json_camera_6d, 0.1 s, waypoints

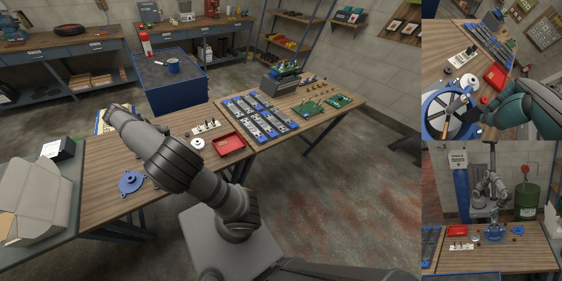R -205 0 624, -2 62 79, 93 -28 25, 0, tips 13 31 105, 14 44 106, 6 37 55. Base. Camera 659, 0 -63 -78
{"arm": {"position": [-0.205, 0.000, 0.624], "rotation": [-0.378, -0.734, 0.565, 0.926, -0.284, 0.250], "gripper": 0.000, "thumb": [0.013, 0.031, 0.105], "index": [0.014, 0.044, 0.106], "middle": [0.006, 0.037, 0.055]}, "base": [0.000, 0.000, 0.000]}

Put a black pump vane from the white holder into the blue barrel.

{"arm": {"position": [-0.205, 0.002, 0.627], "rotation": [-0.378, -0.733, 0.566, 0.926, -0.283, 0.251], "gripper": 0.000, "thumb": [0.014, 0.040, 0.103], "index": [0.015, 0.037, 0.104], "middle": [0.006, 0.037, 0.056]}, "base": [0.000, -0.001, 0.000]}
